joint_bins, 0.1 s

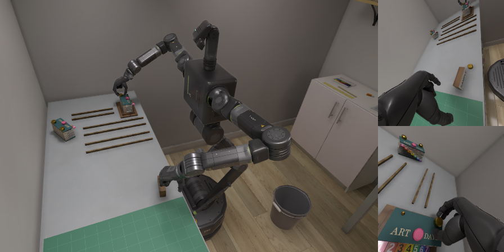R joints 45 99 -68 109 58 -36 49, 372 -526 924, -1 0 -100, 96 -29 -1, 30, tips 15 24 124, 24 69 125, 6 69 126, -10 40 66, -21 39 59. L joints 43 100 -59 118 115 -42 -44, 327 377 967, 0 0 -100, -64 77 0, 52, tips 15 -1 124, 15 -93 125, 6 -44 74, -9 -40 66, -21 -39 60. Torso joints 338. Base. Camera 567 1018 1811, -34 -72 -61, -92 39 6

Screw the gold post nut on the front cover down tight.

125 128 130 120 166 137 75 79 128 128 128 128 128 128 128 128 128 128 128 128 128 128 128 128 128 128 128 128 128 128 139 128 128 128 128 128 128 128 128 128 128 128 128 128 128 128 128 128 128 128
